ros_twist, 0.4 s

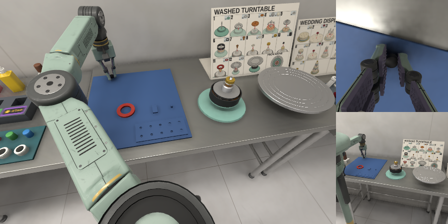R 887 149 31, 0 0 -100, 26 -96 0, 15. Base. Head -10 50. Camera 232 -13 485, 63 -11 -77, -17 -99 0

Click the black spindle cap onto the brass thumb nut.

twist: {linear: {x: -0.044, y: -0.080, z: 0.123}, angular: {x: 0.00, y: 0.00, z: 0.00}}
gripper: {position: 0.009}
cmd_vel: {linear: {x: 0.000, y: 0.000}, angular: {z: 0.000}}
head: {pan: 0.00, tilt: 0.00}
